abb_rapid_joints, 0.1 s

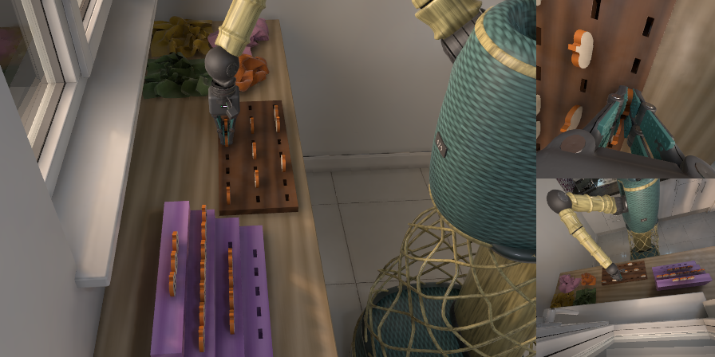R joints 135 30 11 113 -57 -35 129, 666 -325 54, 0 0 -100, 100 -2 0, 7. Torso joints 664. Camera 669 877 1026, -7 -72 -69, -100 9 1
MoveAbsJ [135.1,29.9,10.6,113.4,-56.8,-35.0,128.6], vmax, fine, tool0;
g_MoveTo 7.3;
Set_torso [664.2];

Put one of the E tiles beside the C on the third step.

MoveAbsJ [137.3,30.0,11.7,114.1,-55.9,-37.2,128.7], vmax, fine, tool0;
g_MoveTo 0.4;
